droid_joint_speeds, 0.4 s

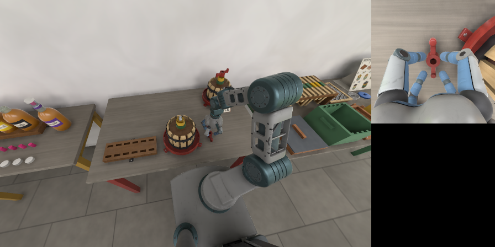R joints 80 -90 24 121 0 36 -33, 417 -108 60, 0 0 -100, 74 67 0, 53, tips 0 -36 158, 36 0 158, 0 36 157, -36 0 158. Torso joints 576. Base. Head -12 54. Camera 12 148 758, 58 -12 -81, -21 -98 0

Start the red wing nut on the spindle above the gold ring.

[-0.02, 0.01, 0.10, 0.00, 0.02, -0.09, -0.04, 0.71, 0.000, 0.015, 0.000, -0.015, 0.000, 0.000, 0.000, -0.010, 0.003, 0.015, 0.000, 0.000, 0.000, 0.000, 0.000, 0.000, 0.00, 0.00]
